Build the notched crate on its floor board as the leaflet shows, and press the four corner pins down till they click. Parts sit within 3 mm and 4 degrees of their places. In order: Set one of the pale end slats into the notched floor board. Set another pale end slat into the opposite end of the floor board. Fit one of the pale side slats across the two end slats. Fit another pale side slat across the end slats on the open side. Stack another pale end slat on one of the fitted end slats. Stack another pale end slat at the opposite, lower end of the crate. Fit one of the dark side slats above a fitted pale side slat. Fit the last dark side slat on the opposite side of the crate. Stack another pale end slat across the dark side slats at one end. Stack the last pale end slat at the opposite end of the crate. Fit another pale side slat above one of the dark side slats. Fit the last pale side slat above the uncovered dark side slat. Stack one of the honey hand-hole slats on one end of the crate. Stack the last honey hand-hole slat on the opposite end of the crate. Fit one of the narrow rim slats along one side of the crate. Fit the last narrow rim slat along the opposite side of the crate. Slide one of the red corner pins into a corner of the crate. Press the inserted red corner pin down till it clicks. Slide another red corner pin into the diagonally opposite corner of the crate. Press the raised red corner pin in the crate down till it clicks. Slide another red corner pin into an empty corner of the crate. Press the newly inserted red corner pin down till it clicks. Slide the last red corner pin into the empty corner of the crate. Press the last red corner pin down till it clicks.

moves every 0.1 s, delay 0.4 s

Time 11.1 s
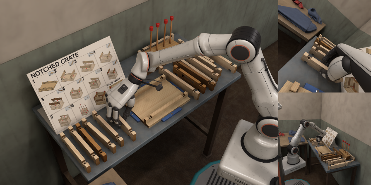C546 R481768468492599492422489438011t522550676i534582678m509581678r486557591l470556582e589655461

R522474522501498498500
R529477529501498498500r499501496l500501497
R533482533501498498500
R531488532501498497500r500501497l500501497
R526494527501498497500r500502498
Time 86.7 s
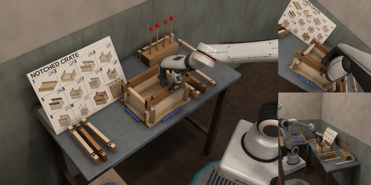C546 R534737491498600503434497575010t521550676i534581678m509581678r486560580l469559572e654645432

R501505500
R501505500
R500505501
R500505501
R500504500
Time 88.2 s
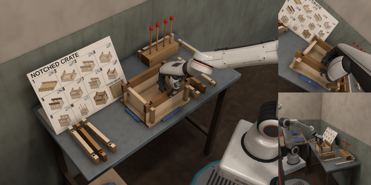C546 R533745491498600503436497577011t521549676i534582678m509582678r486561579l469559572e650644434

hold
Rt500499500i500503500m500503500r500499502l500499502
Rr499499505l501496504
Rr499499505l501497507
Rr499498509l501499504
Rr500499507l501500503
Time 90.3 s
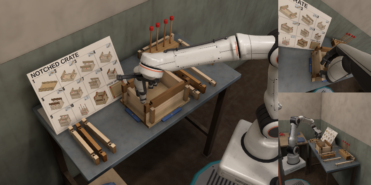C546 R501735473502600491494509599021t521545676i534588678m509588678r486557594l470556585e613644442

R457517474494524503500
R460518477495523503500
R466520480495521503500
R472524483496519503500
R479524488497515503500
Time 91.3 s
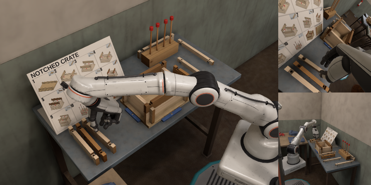C546 R460754448484597482567524570021t521545676i534588678m509588678r486557594l470556585e556685437

hold
R501511500
R502521501501501501500
R502526501
R502522500t500502500i500498500m500497500
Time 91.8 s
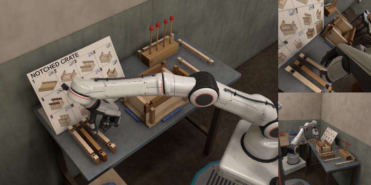C546 R459757448483596480568526569021t521545676i534588678m509588678r486557594l470556585e556686438

R501515500t500504500i500495500m500495500
R501505501m500495500
Rt500504500i500495500m500499500
Rt501505499i499498499m500498499r500500499
R501499500t502515496i498494498m499493497r500500496l500500497
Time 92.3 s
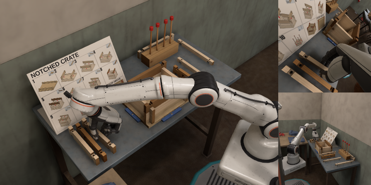C546 R460768448482597481568526568019t521546676i534587678m509586678r486557594l470556585e556686438

Rt503524492i497490496m499488495l501500496
Rt503525491i498488496m499487494r500500496l501501496
Rt503525491i498486495m499486494r500500496l501501496
Rr500500496
Rt502524491r500501496l500501497
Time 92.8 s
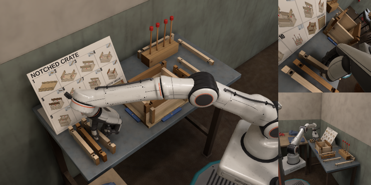C546 R460769448482597481568526568012t521550676i533583678m509583678r486557592l470556583e555686438

R501497501r500501496l500501497
R501487501
R503475501r499501496l500501497
R508464505501501499500
R514460511502501498500
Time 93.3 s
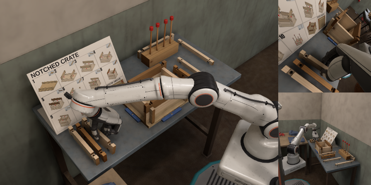C546 R460769448482597481568526568010t521551676i534583678m509583678r486557585l470557577e555686438

R524461520502501498500r500502498l500501498
R533465528503502497500
R537468532503502496500
R538470533503502496500r499502499
R539473533504503495500
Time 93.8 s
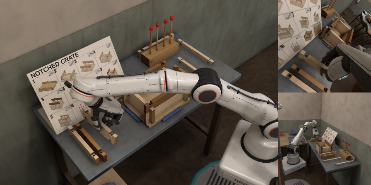C546 R463753451483597483569524568010t521551676i534583678m509583678r486558581l469559574e558682438

R540474533504503495500
R541476535504502495500
R541478535504502495500
R537485531503502495500
R531492526503502496500
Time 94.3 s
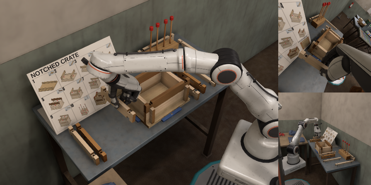C546 R483737469488599489573516566010t521551676i534583678m509583678r485561579l469560572e572665443

R519503516
R509510507501501498500
R503509502
hold
hold
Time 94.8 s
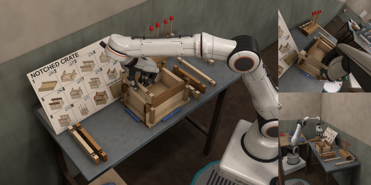C546 R501729485493600494576509565010t521551676i534583678m509583678r485561579l469560572e586655447

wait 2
Rt501523491m499486493
R501502501
R501504501501500500500
R501505500501500499500
R501504500
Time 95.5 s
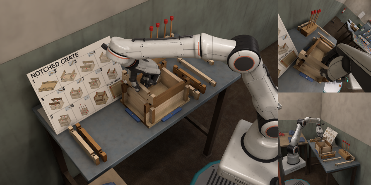C546 R502732486495600495576508564010t521551676i534583678m509583678r485561579l469560572e586655448

R501504500
R502504500
R502504500
R501504501
R501504501
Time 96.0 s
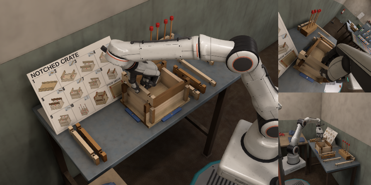C546 R502735486496600496576506564010t521551675i534583678m508583678r485561579l469560572e585656448

R501504500
R502504500
R502504500
R501504500
R501504500
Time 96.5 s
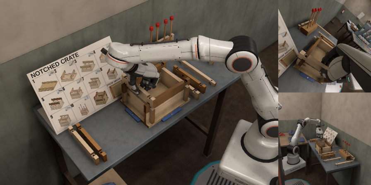C546 R502737486496600496576506564010t521551675i534583678m508583678r485561579l469560572e584656448

R501504500t501520493i498489496m500488494
R502502500t500508498i499495499m500495498
Rt500499500i500501500m499500500
Rt500499500i500501500m499501500
Rt500499500i500502500m500502500
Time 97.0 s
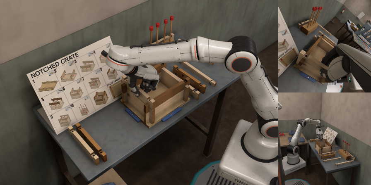C546 R502740486496600496576506564010t521551675i534583678m508583678r485561579l469560572e584656448

Rt500499500i500502500m500502500
hold
R501499501
Ri500501500m500502500r500499502l500499502
Rt500499500m501502500r501495505l502496504
Ri500501500r501499507l500498506
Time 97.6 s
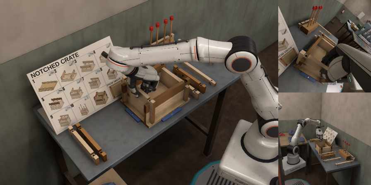C546 R502741486496600496576506564016t521548676i534586678m508585678r485561579l469560572e584656448

Rt501498501r501499505l501497505
Rr499502506l501499507
Rr499501505l501499506
R502490500500499500500r499500504l500501504
R501478500500497500500r500499502l500500502
R500473498500490501500r500499502l501500501
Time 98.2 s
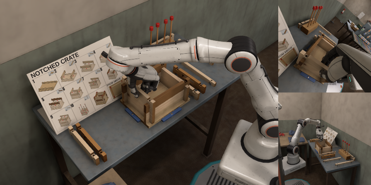C546 R502741486496600496576506564019t521547676i534587678m509587678r486559586l469556578e584656448

R498475497500482500500
R492478493500476500500r500499502
R487481489500473500500
R483487485500472500500
R480492483499472501500
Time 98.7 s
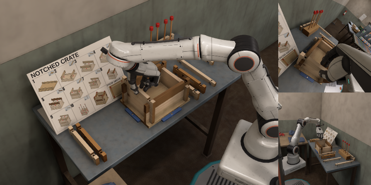C546 R502735486495600495574506567020t521546677i534587678m509588678r486558592l469555584e587655447

R479497483499472501500
R479500483499472501500
R479503483499472501500
R478505482499472502500
R478506482499472502500
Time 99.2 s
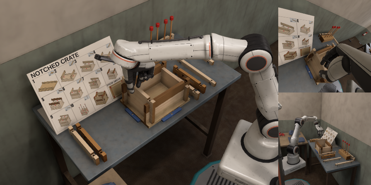C546 R494726480499600493530507595020t521546677i534587678m509588678r486557594l470555584e593651443

R479507483499472502500
R480508484499472502500
R480509483499472501500
R480509483499473501500
R480509483499472502500
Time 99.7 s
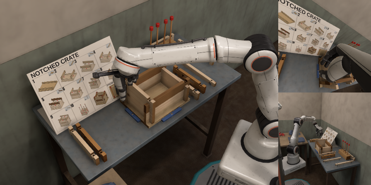C546 R482728470505600492477509597020t521546677i534587678m509588678r486557594l470555584e595650441

R480510484498472502500
R480511485498472501500
R480512485498472501500
R481511484498473501500
R481512484498473501500
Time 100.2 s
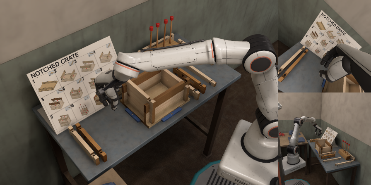C546 R471733460509599494431511571020t521546677i534587678m509588678r486557594l470555584e594650442

R481512484498472501500
R481513485498472501500
R481513485498473501500
R482514485498473501500
R482515485498472501500
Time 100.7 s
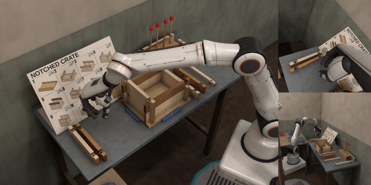C546 R460740452513599498405513527020t521546677i534587678m509588678r486557594l470555584e587654443

R482515484498472500500
R482516485498473500500
R485515487498476500500
R489514490499479500500
R494514493499486500500
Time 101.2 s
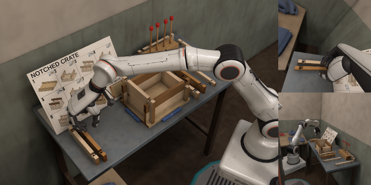C546 R449747443513599504404514474020t521546677i534587678m509588678r486557594l470555584e573664446

R498515497498494500500
R500510500
R501503501499500500500
hold
hold
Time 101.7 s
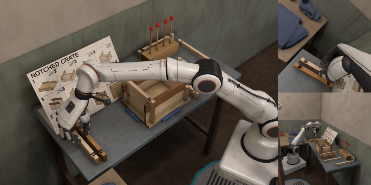C546 R441756437512599508424514437020t521546677i534587678m509588678r486557594l470555585e559680447

hold
hold
hold
R502498501
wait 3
R501500500
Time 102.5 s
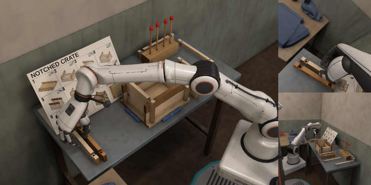C546 R441759437512599507425514436020t521546677i534587678m509588678r486557594l470555585e558682448

R501502500
R501504500500500501500
R501505500
R501504500
R500504500
R501504500
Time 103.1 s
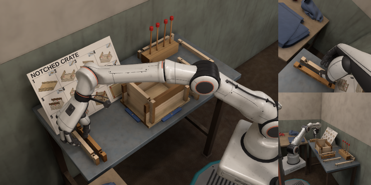C546 R441759437512599507425514436020t521546677i534587678m509588678r486557594l470555585e558682448

R501504500
R502504500
R501504500
R500502499
R498501498
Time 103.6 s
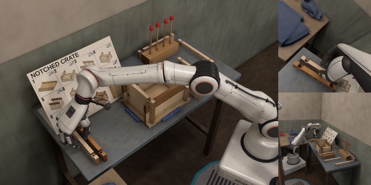C546 R441762437511599507425513436020t521546677i534587678m509588678r486557594l470555585e558682448

R497500497
R497500496
R497499496
R499501498
R501503501
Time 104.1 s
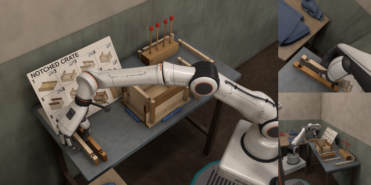C546 R440764436511599507425513436020t521546677i534587678m509588678r486557594l470555585e558683448

R503504502
R503504501
R503505501t500501500i500499500m500499500
R502504501t500506500i500495500m500494500
R501502501
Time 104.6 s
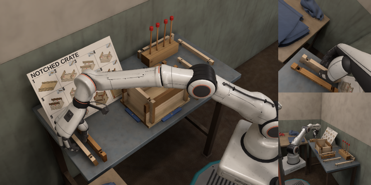C546 R439765435511599507425513436020t521546677i534587678m509588678r486557594l470555585e556685447

Rt500506500i500495500m500494500
Rt500506498i499497499m500497498
Rt501517494i499493497m499493496r500500496l500501497
Rt502527490i498489496m499489494l501500496
Rt503528489i498488495m499487494r500500496l501501496
